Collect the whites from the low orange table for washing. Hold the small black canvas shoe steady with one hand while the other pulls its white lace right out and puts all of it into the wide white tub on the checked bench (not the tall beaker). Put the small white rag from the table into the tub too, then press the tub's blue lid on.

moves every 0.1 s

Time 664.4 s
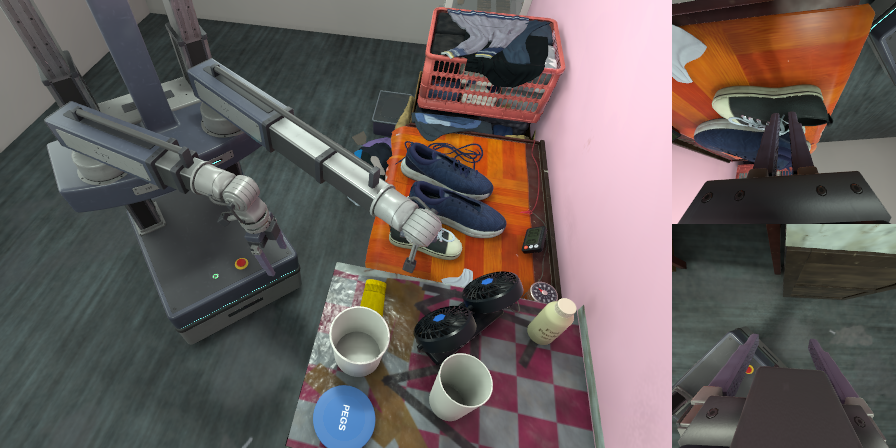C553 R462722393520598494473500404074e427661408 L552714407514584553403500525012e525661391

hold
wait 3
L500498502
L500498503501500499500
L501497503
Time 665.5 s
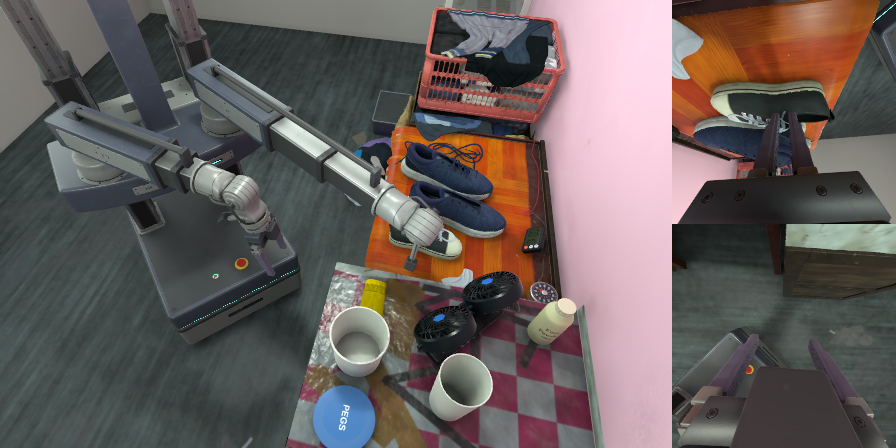C553 R462722393520598494473500404074e427661408 L552713408515582555403500525012e525661391

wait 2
L499499500500500500494
L499499500500500500494
L500499500500500500494
L500499500500500500495
hold
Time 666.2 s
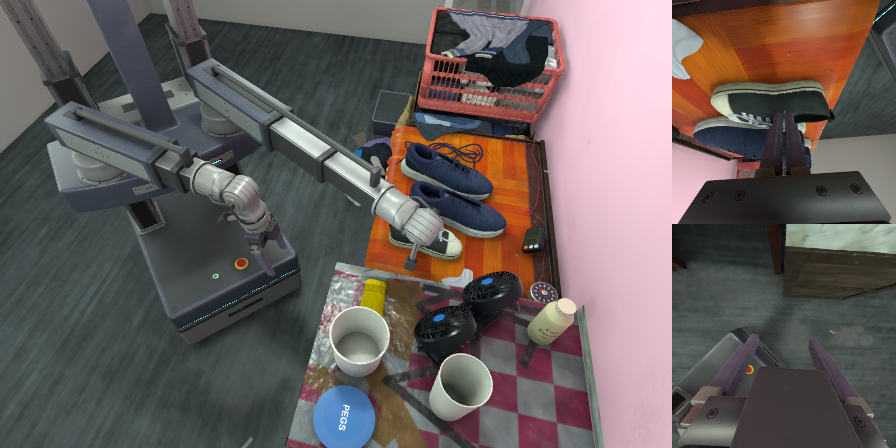C553 R462722393520598494473500404074e427661408 L552713408514583555403500525003e525661391

hold
hold
hold
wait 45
L499497499502500500500
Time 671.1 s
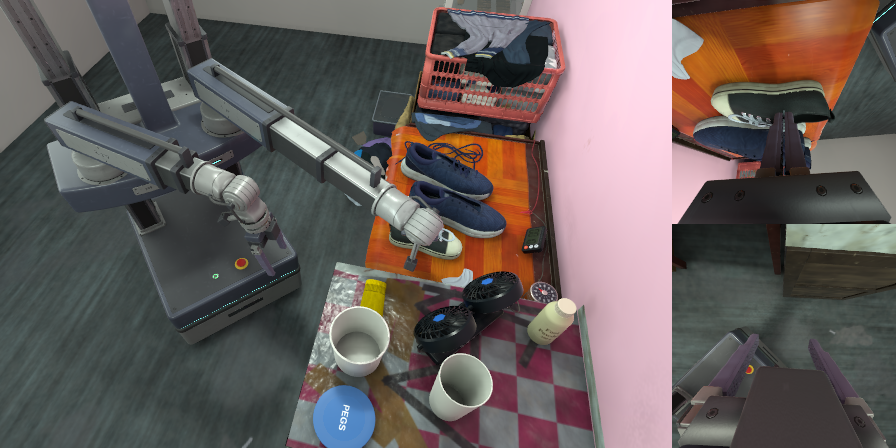C553 R462722393520598494473500404074e427661408 L552713408514583555403500525002e525661391

L499495498503500499500
L500494498503500499500
L500495499503500499500
hold
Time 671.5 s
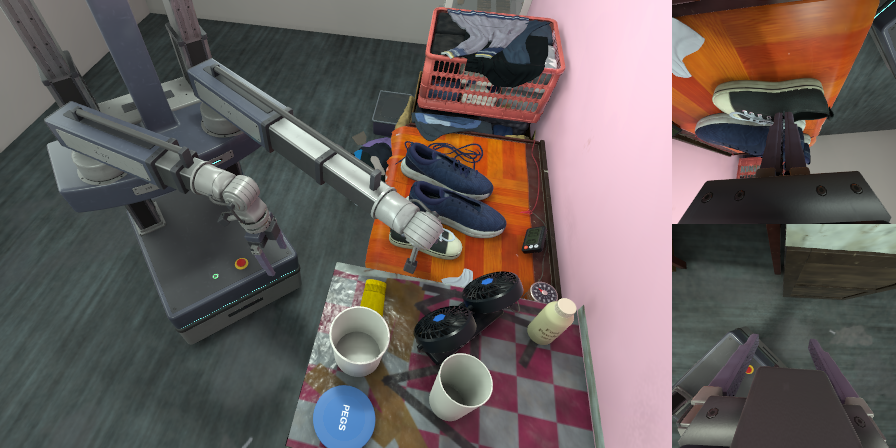C553 R462722393520598494473500404074e427661408 L552711407515580558403500525002e525661389

hold
hold
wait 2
L499498500500501497500
L499498500499502495500
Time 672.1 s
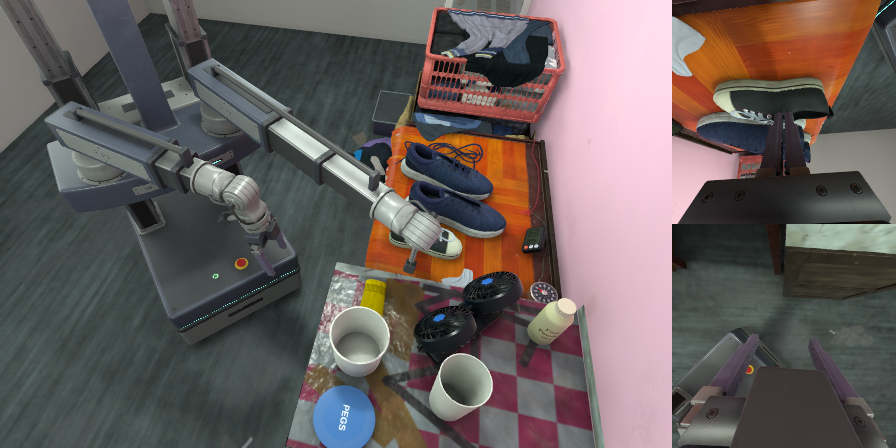C553 R462722393520598494473500404074e427661408 L552711407518579558404502526002e524661389

L499498499497504490500
L499498499495506487500
L498497499493507485500
L498496500492508484500
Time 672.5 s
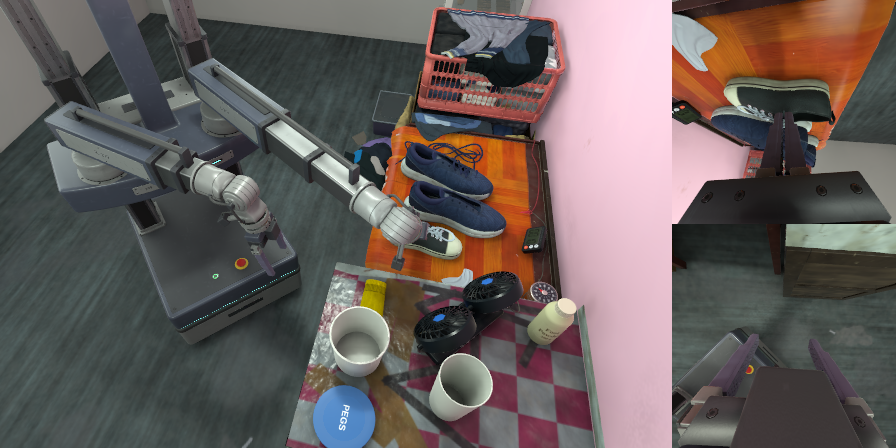C553 R462722393520598494473500404074e427661408 L552711407535579550408521533002e514661393

L499496500490508485500
L499497499488509486500
L499498499486509488500
L499498500485509489500
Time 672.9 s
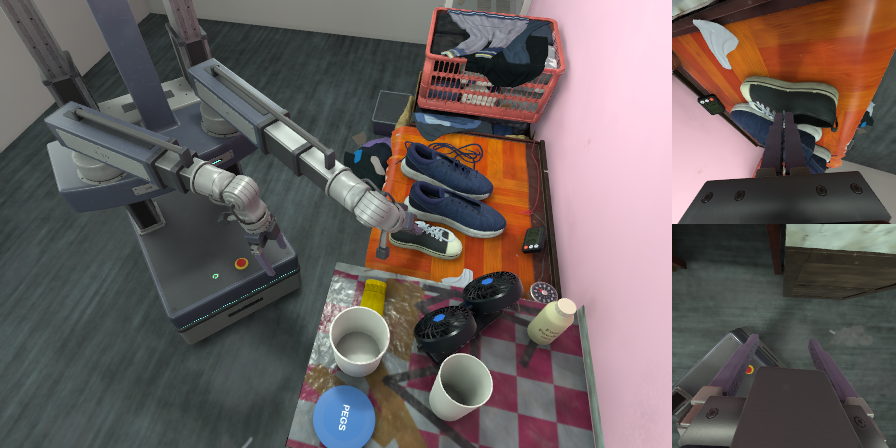C553 R462722393520598494473500404074e427661408 L552710407555578531418543538002e501661404

L499498500484508491500
L499499500483509493500
L499499500482509496500
L500499500482509497500
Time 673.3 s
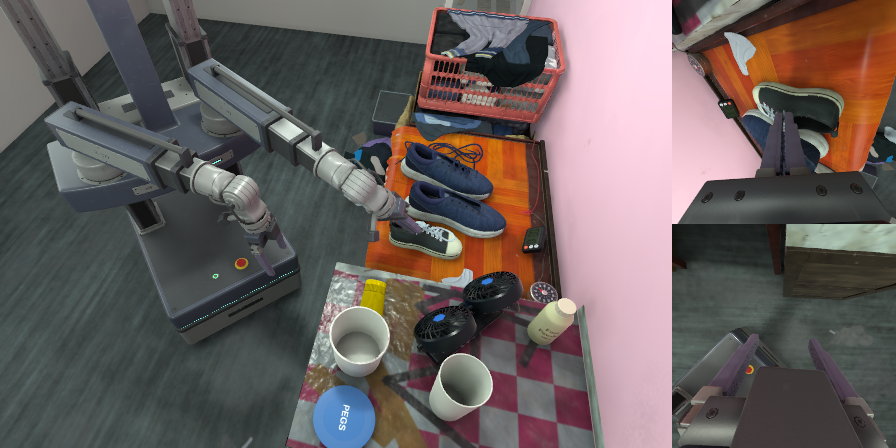C553 R462722393520598494473500404074e427661408 L551710407563577506426558535002e494661419

L500499499482509499500
L499498499482509501500
L499499500482509503500
L499499500482509505500
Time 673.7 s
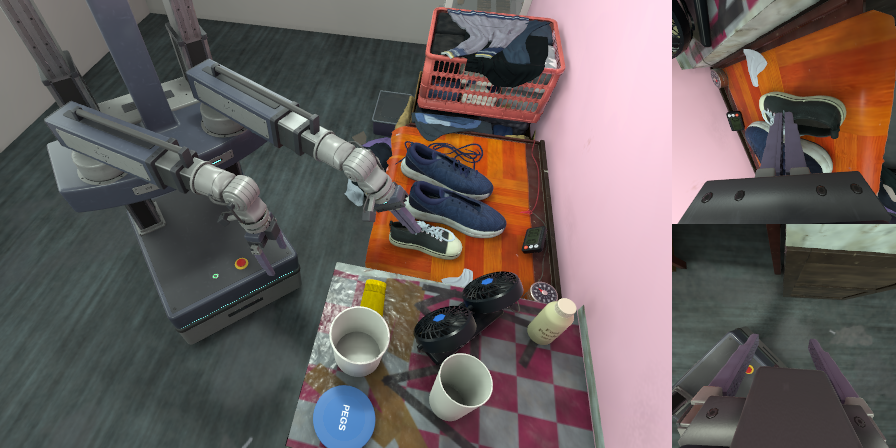C553 R462722393520598494473500404074e427661408 L551709407560577480428564529002e493661433

L500499500483509507500
L500498500484508508500
L499499500485508510500
L499499499486509512500
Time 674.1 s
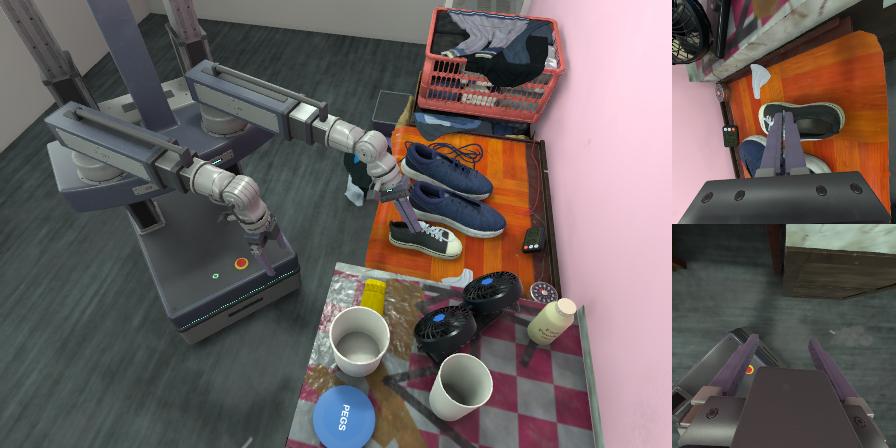C553 R462722393520598494473500404074e427661408 L551709407547577457424560523002e499661445

L499499499487509514500
L499499499488509515500
R503499502 L499499499490509516500
R507499505500499500500 L499499499492509516500
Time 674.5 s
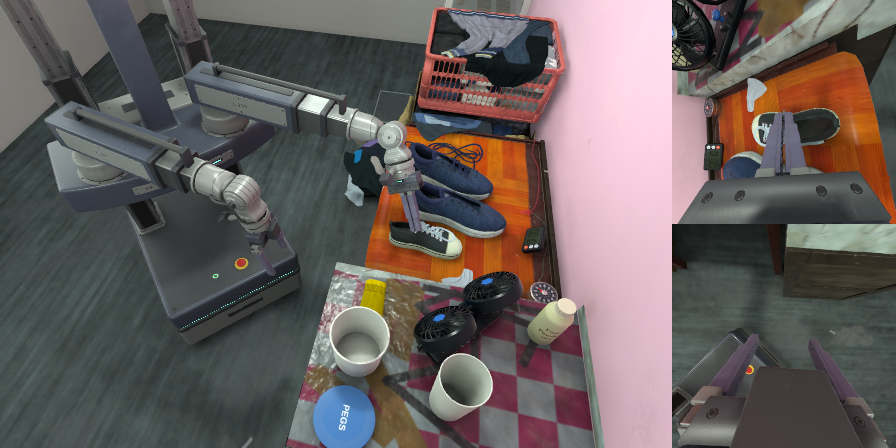C553 R462722393520598494473500404074e427661408 L551709407525577441415547525002e510661453

R517499511 L500499499494509517500
R526499517500499500500 L500499499496509518500
R535499523501499500500 L500499499498509518500
R540499527 L499499500500509518500
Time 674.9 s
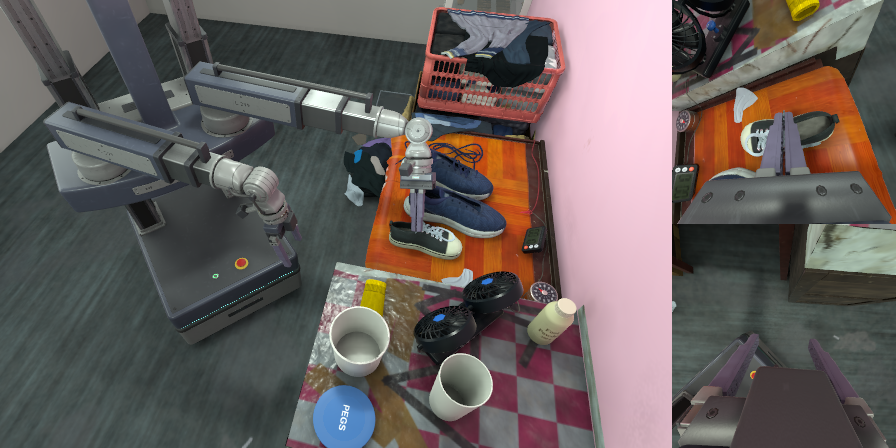C553 R473722401520598495475500403074e436661412 L551709406499576436410527534002e526661455

R541499528 L499499500502509518500
R542499528 L499499500504509518500
R544499526 L499499499504508515500
R545499525 L499498500504507512500
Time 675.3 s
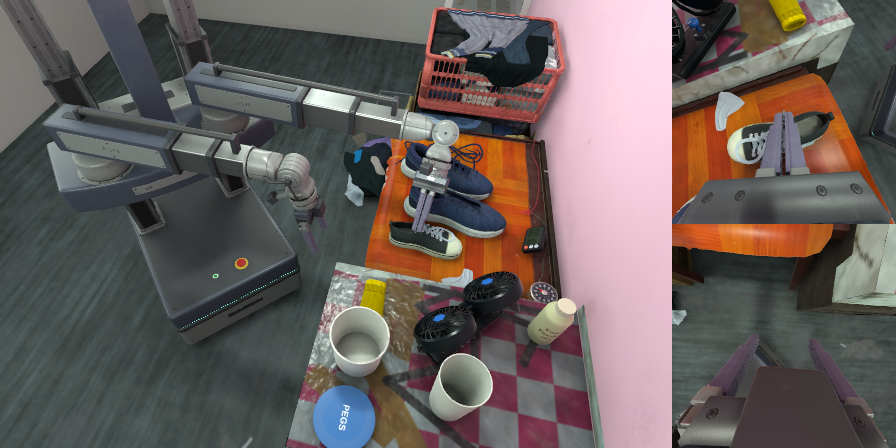C553 R491722411520598495475500403074e452661420 L551709407475576441411505545002e542661452

R549499523 L499498500503505508500
R551499519 L500499500502503504500
R551499513 L499499499501501502500
R550499508
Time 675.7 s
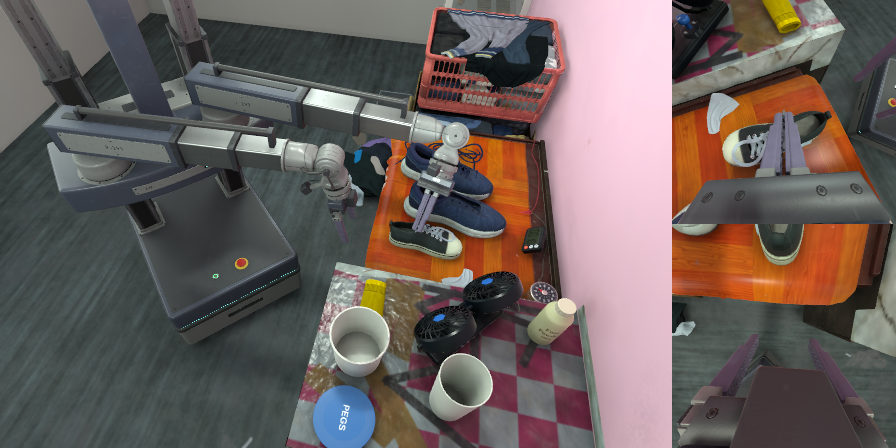C553 R511723418519598495475500403074e471661425 L551709407468576444412499548002e547661450

R547499502
R542499497
R530499495
R519499496
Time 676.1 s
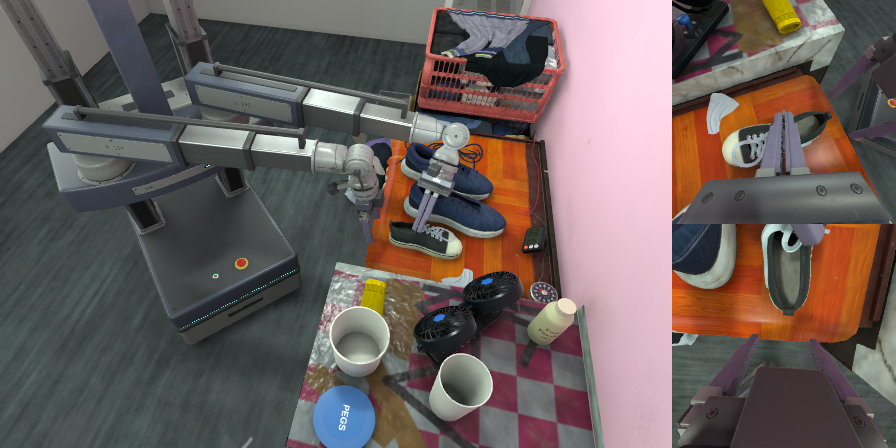C553 R526723418519598495475500403074e488661425 L551709406468576444412499548002e547661449

R508498498
hold
hold
hold
R500499499
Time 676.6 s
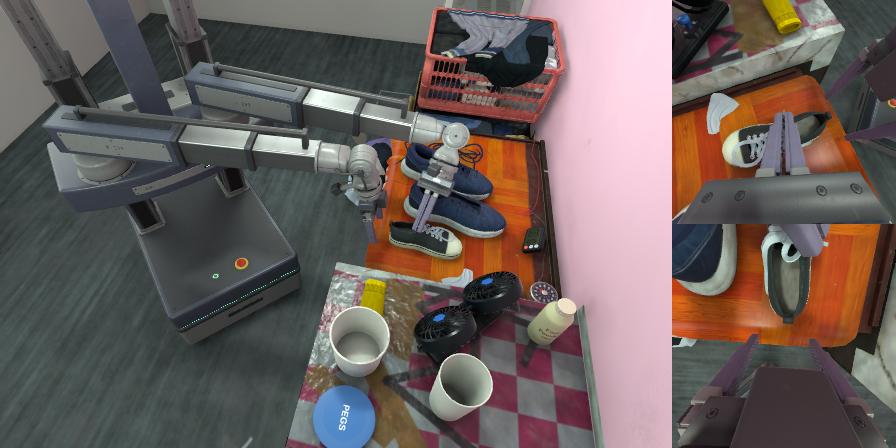C553 R527723417520598495475500403074e490661424 L551709406468576444412499548002e547661449

hold
hold
R499499499
hold
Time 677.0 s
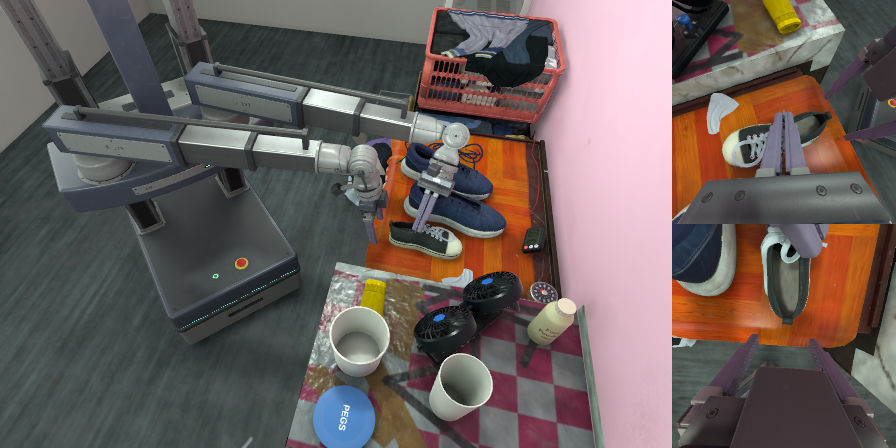C553 R527723417520598495475500403074e490661424 L551709406468576444412499548002e547661450

hold
hold
R504499499 L501498499
R509499498 L502498498
R516499495 L505498497500500502500
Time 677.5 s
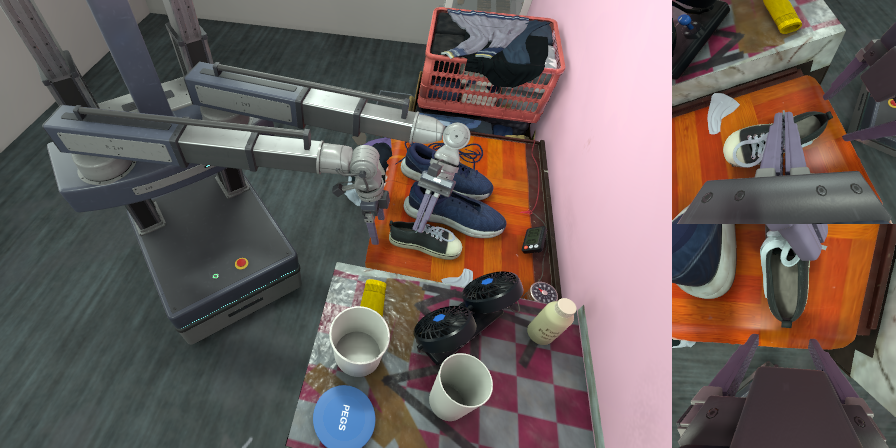C553 R529723417520598495475500403074e492661423 L552709406468576444412499548002e548661449

R521499494 L506497496500501503500
R523499493 L506497496
R521499494 L503498497500501501500
R516498496 L501498499
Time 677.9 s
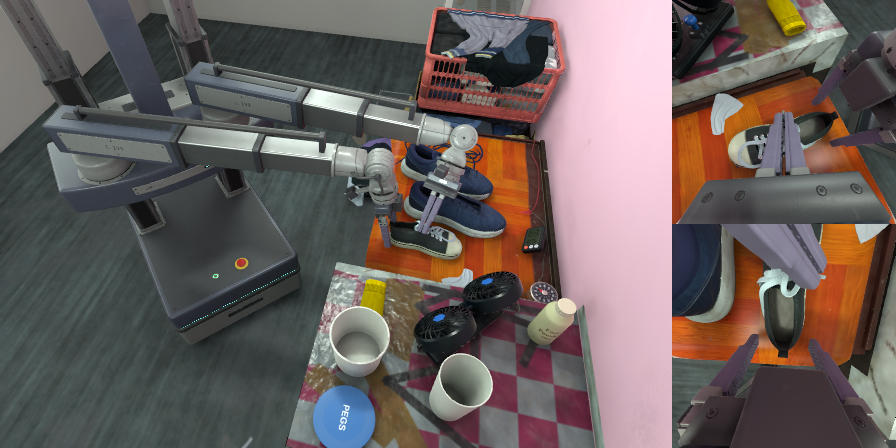C553 R537723414520598495475500403074e500661421 L554708405465575444413496549002e552661448

R510498498
R505498499
hold
hold
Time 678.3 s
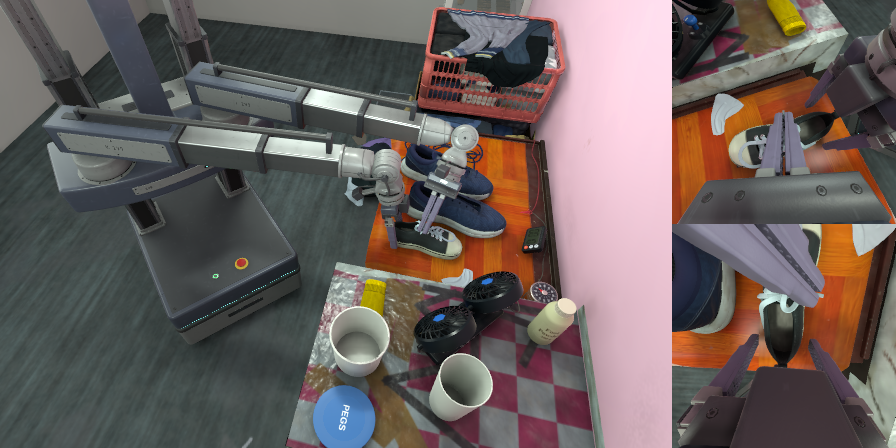C553 R540723413520598495475500403074e503661421 L554708405465575444413496549002e552661448

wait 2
R499499500500500500460
R499499500500500500460
R499499500500500500460
hold
R499499500500500499460
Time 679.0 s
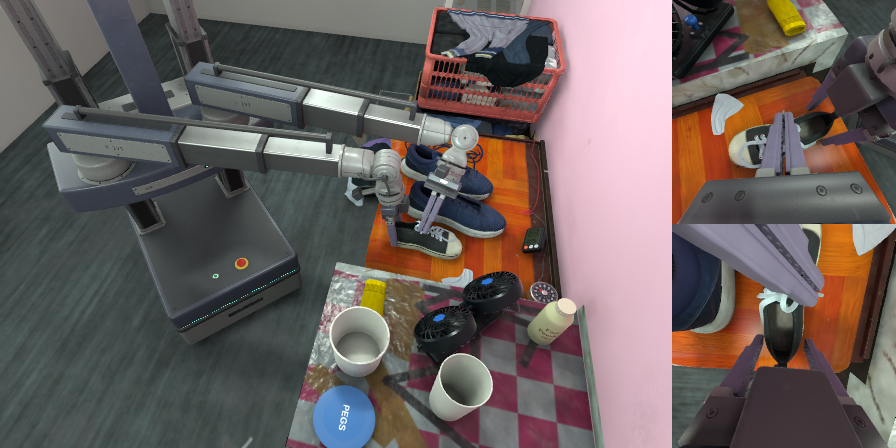C553 R540723413520598495475500403055e503661421 L554708405465575444413496549002e552661448

R499499500500500499460
R500499499500500500490
R500499499500500500490
R500499500500500500490
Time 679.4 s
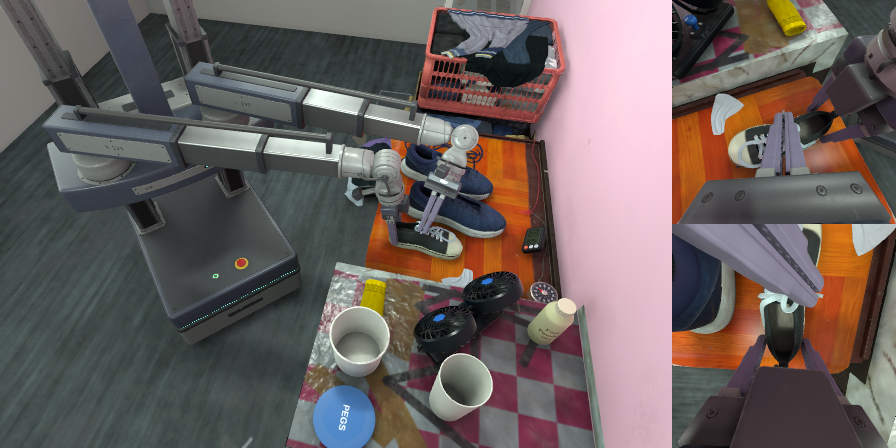C553 R540723413520598495475500403051e503661420 L554708405465575444413496549002e552661448

hold
hold
hold
hold
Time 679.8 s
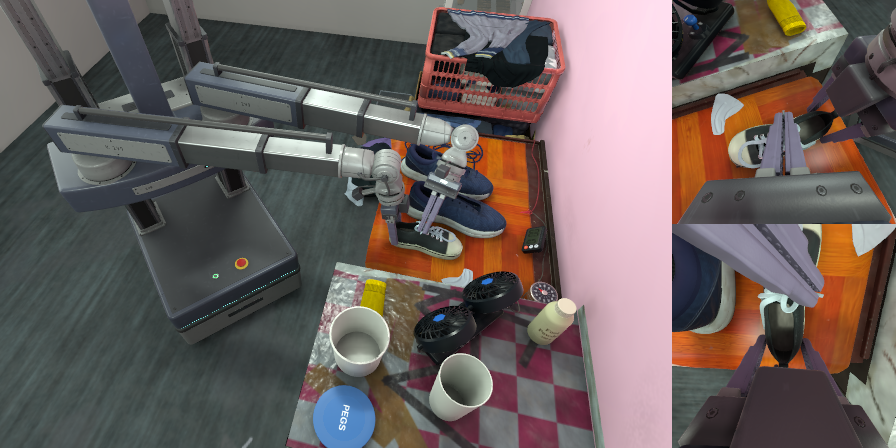C553 R540723413520598495474500403051e503661421 L554708405465575444413496549002e552661448

hold
hold
hold
L500497497499500501500
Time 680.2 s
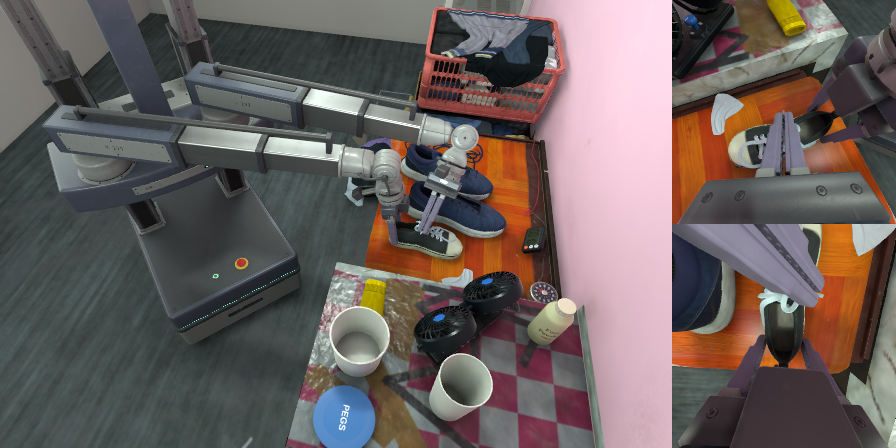C553 R540723413520598495475500403051e503661421 L554708405465575444413496549002e552661448

L501495493498500501500
L503492488495499501500
L504489484493499500500
L507487481491498500500
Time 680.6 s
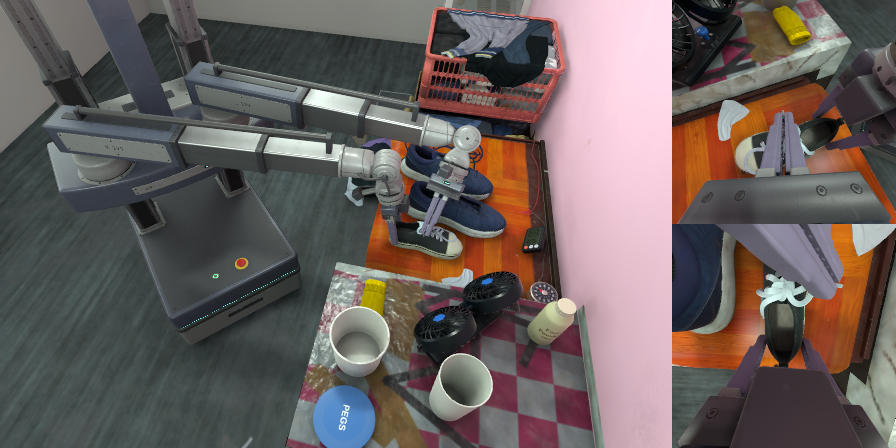C553 R540723413520598495475500403051e503661421 L555706401464571440413498549002e553661447

L509486480491498499500
L512486481490497498500
L513486482490497497500
L515486483490496496500
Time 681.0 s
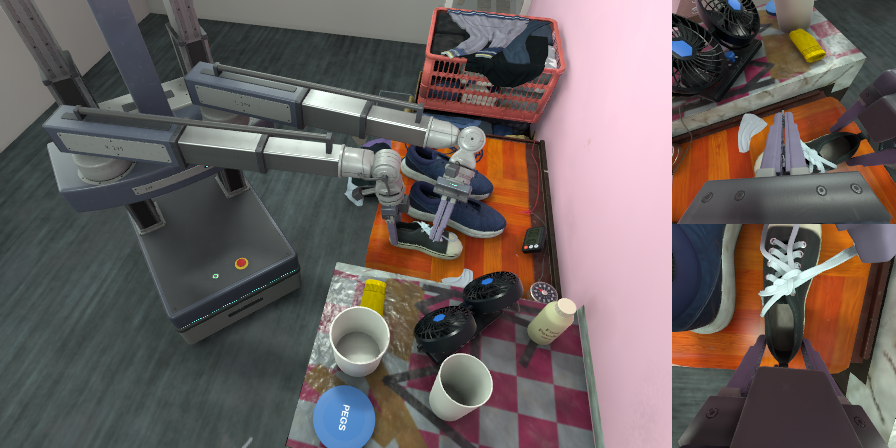C553 R540723413520598495475500403051e503661421 L560701393468564430411506546002e556661445

L516486483490496496500
L519486484491497495500
L522487485491497494500
L523488486492497494500
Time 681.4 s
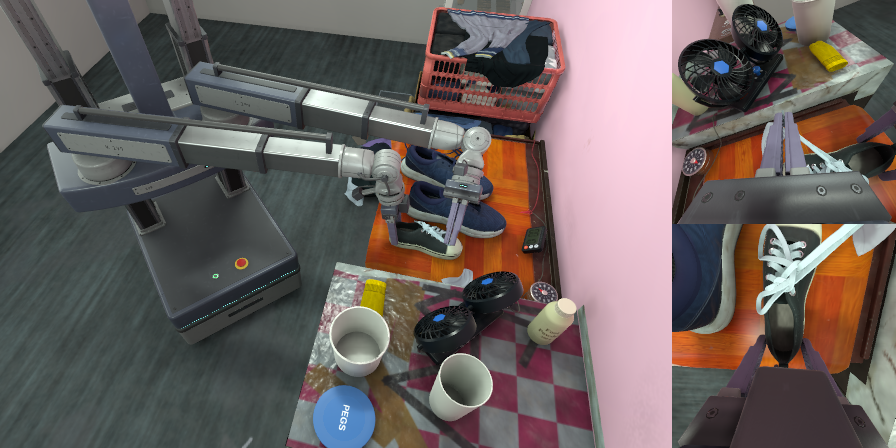C553 R540723413520598495475500403051e503661421 L567697387475556421410517540002e559661444

L522489487493498494500
L517491490495499495500
L511494493496499496500
L505496497
